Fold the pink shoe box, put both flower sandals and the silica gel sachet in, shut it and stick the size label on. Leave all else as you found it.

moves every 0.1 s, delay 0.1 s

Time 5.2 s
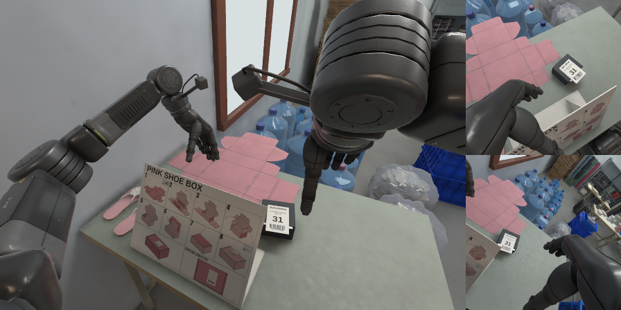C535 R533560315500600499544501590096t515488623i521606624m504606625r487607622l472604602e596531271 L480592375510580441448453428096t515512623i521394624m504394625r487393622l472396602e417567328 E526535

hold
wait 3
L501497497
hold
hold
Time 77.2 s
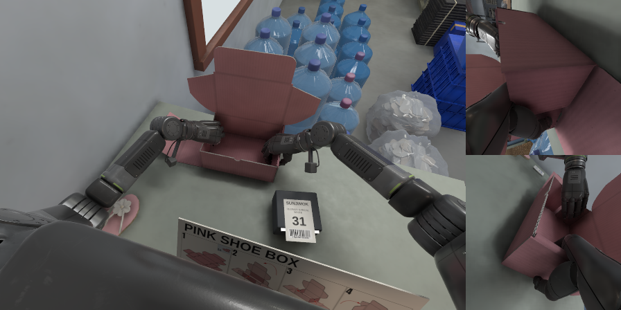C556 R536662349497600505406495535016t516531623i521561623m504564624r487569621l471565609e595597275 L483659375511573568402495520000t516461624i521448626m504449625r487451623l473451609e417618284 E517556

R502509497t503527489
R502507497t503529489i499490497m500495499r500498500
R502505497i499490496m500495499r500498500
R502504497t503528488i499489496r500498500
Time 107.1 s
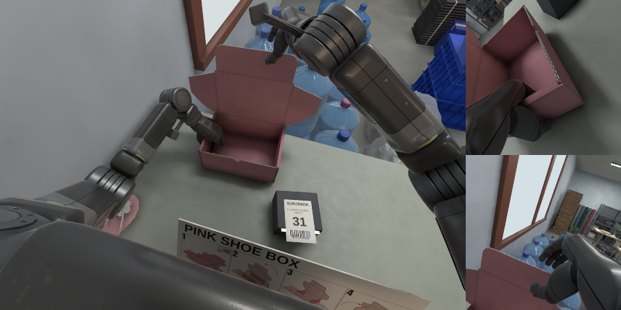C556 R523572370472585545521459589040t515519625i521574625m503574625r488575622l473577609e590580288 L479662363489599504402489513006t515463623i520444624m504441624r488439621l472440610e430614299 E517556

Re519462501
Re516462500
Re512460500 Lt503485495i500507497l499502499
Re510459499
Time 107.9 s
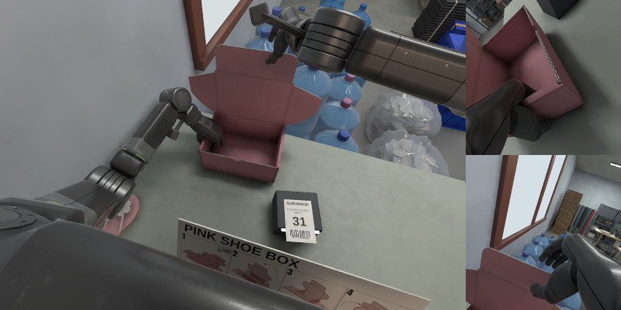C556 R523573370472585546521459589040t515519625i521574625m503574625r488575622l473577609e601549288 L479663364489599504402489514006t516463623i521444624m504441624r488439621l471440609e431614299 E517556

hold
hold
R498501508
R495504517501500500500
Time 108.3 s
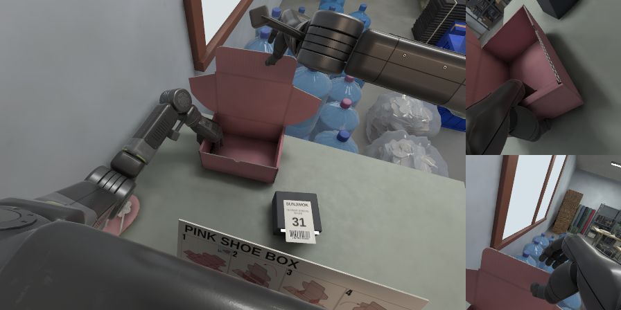C556 R523573370472585545521459589040t515519625i521574625m503574625r488575622l473577609e601549288 L479663364489599504402488513006t515463623i521444624m504441624r488439621l472440609e430615299 E517556

R494508522501501499500
R494511521502501499500
R497515513 Lt502485494l499502499
R499519505e498510501
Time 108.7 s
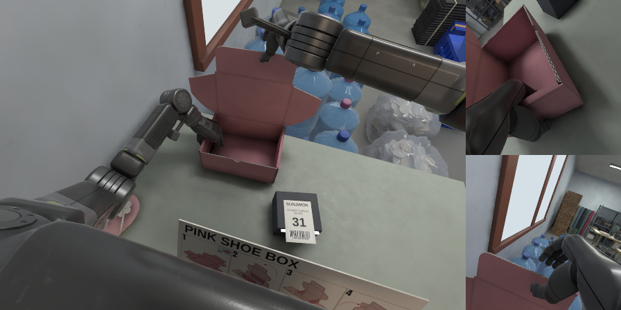C556 R520577379473584547521458588040t515519625i521574625m503574625r488575622l473577609e595551291 L479663364489599504402488513005t515463623i521444624m504441624r488439621l472440609e430615299 E517556

R501519501
R501514500
R500507499
hold
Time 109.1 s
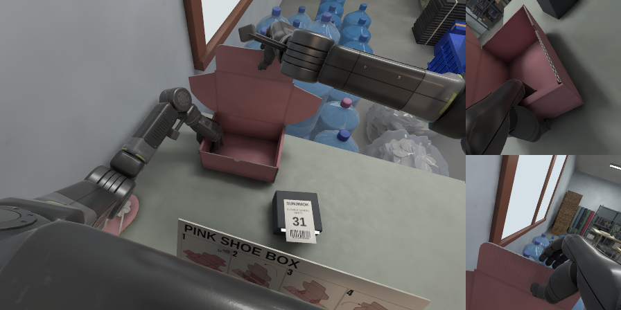C556 R520583379473584547522457588040t515519625i521574625m503574625r488575622l473577609e594555291 L479662363489599504402488513006t515463623i521444624m504441624r488439621l471440609e430614299 E517556

hold
hold
Rt500506499i500496500m501496500r500495500l500494500
hold
Rt500505500i500496500m500496500r500495500l500494500
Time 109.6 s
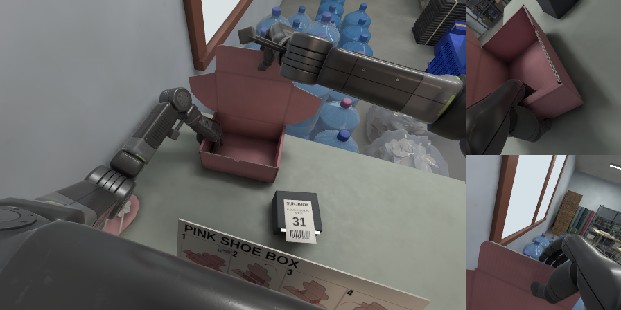C556 R520584379473584547522457588033t515523624i521571625m504572625r488571622l472572609e594555292 L479662363489599504402488513006t515463623i521444624m504441624r488439621l471440609e430614299 E517556

Rt500503500i500496500m500496500r500495500l500495500
Rt500503500i500496500m500496500r500495500l500495500
Rt500503500i500496500m500496500r500495500l500495500
Rt500503500i500496500m500496500r500495500l500495500
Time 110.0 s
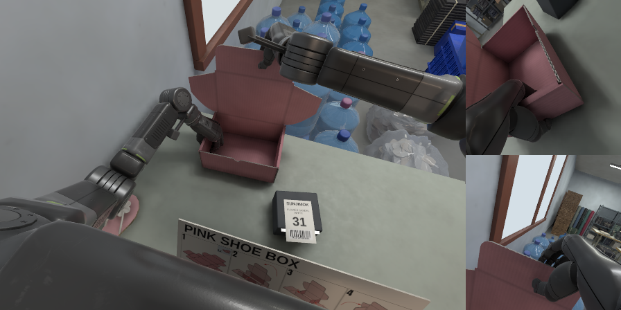C556 R520584379473584547522457588026t515526624i521567625m504567625r488566622l472567609e594555292 L479662363489599504402488513006t515463623i521444624m504441624r488439621l471440609e430614299 E517556

Rt499503500i500496500m500496500r500495500l500496500
Rt499504500i500496500m500496500r500495500l500496500
Ri500496500m500496500r500495500l500496500
Rt500504500i500496500m500496500r500495500l500496500
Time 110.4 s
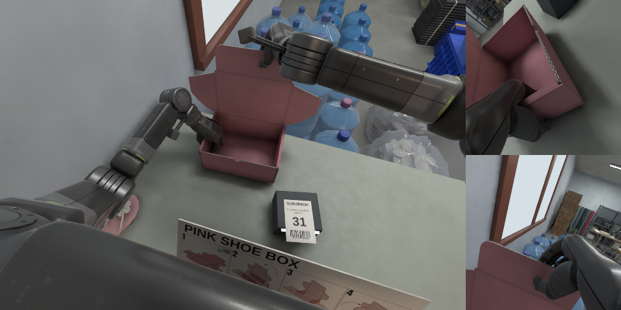C556 R520584379473584547522457588016t515531624i521562625m504562625r488559622l472561609e594555292 L479662363489599504402488513006t515463623i521444624m504441624r488439621l471440609e430614299 E517556

Rt500504500i500496500m500496500r500495500l500496500
Rt500504500i500495500m500496500r500494500l500496500
Rt500504500i500495500m500495500r500495500l500495500
Rt500504500i500495500m500495500l501496500
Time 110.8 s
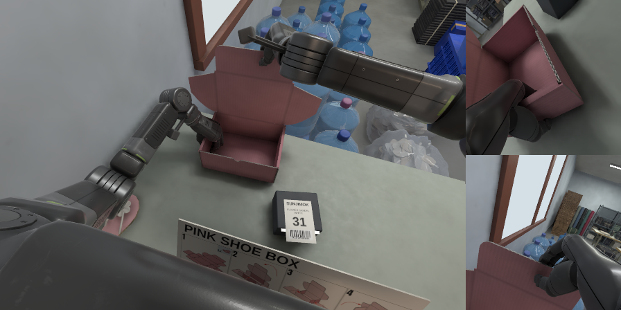C556 R520584379473584547522457588007t515535624i521557625m504558625r488553622l472557609e594555292 L479662363489599504402488513006t515463623i521444624m504441624r488439621l471440609e430614299 E517556

Rt500504500i500495500m500495500 Lt503486495i500506498
Ri500499500m500495500
Rt501509497i499494498m500499499r500498500l500498500
R501500500t502520492i499489495m500497498
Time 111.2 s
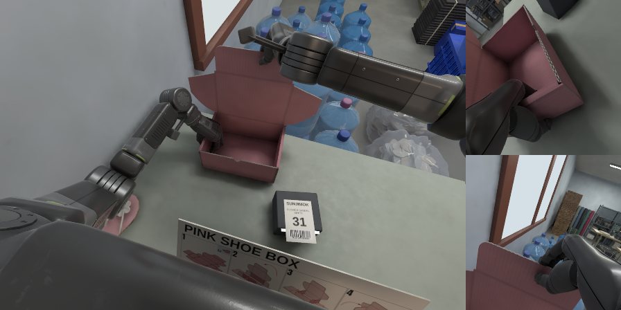C556 R520584379473584547522457588001t515537625i521555626m504552625r488551622l473553609e594555292 L479662363489599504402488513006t516463623i521444624m504441624r488439621l471440609e430614299 E517556

Rt503527487i499485493m500495496
Rr501495498
Rt503526488i498484493m501494497l501498499
R501500498501500500500t502525489r501495497
R500501494504500499500
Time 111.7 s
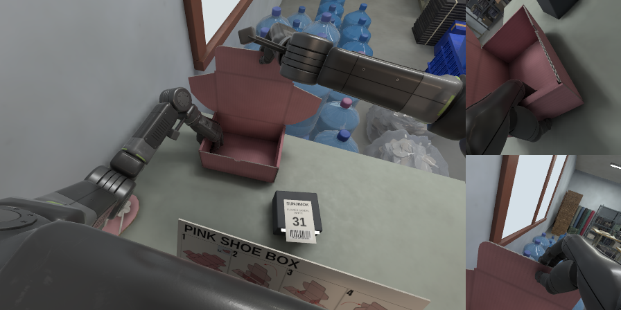C556 R520584379473584547521458588000t516540623i522554625m504552624r488550622l472552609e594555291 L479662363489599504402488513006t516463623i521444624m504441624r488439621l471440609e430614299 E517556

R499504490507500498500
R498507486510501498500
R498510485513501497500
R498513485514501496500e503520495
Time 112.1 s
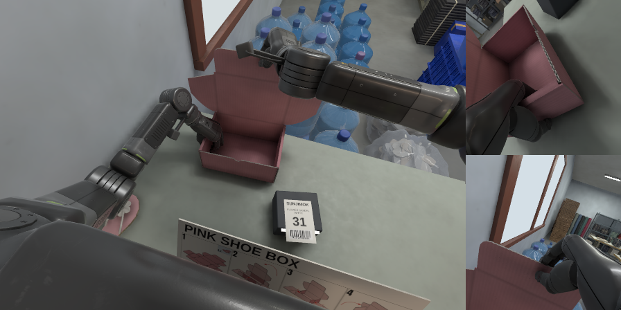C556 R519584375475579557520447582000t516541623i520554625m505552624r488550622l472552609e596561290 L479662364489599504402488513006t516463623i521444624m504441624r488439621l471440609e430614299 E517556

R498517486515501496500e501523495
R498522487516501496500e500528494
R499527489517501496500t503524488r500496498l500499500e498532493
R499530491517501496500e496532493
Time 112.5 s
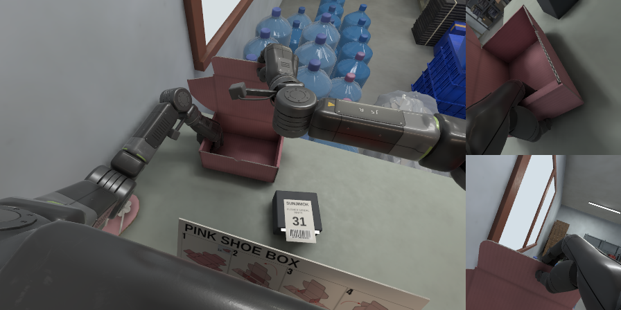C556 R517586370479566572516429569000t516542623i520555626m505553625r488551622l473553609e597567289 L479662364489599504402488513006t516463623i521444624m504441624r488439621l471440609e431614299 E517556

R500533494517501496500e493532493
R500532496517501496500e490531494
R501529498517501496500t502524488i500485494r502493497e488528495
R501528499517500497500e488525495
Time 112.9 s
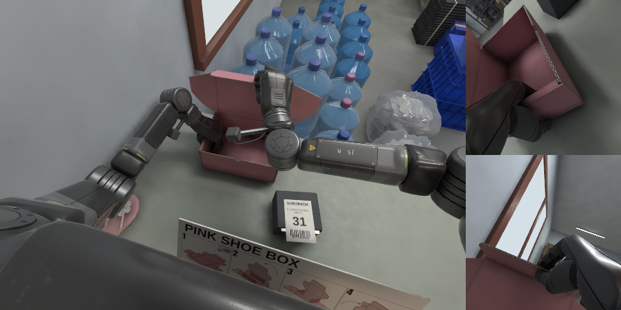C556 R517595367483546587511413548000t516541623i520553625m505554625r486554623l472554610e595578286 L479662364489599504402488513006t516463623i521444624m504441624r488439621l471440609e431614299 E517556

R501525500515500498500t503526488i499488495m500493497e487521496
R501523501512500498500
R501519501507500499500
Rt504528487m500491496r501492496
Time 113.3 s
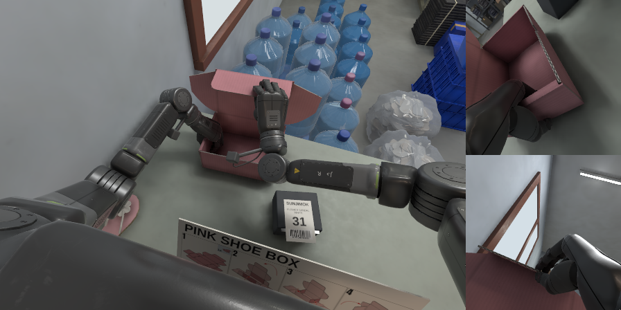C556 R517602367486524596506403525000t515539624i520552625m505555626r487556623l472554610e590587285 L479662364489599504402488513006t516463623i521444624m504441624r488439621l471440609e431614299 E517556

R502509501498499501500
hold
R502508501
R502511499t503514495i500494498m500495498r501496498l500499500
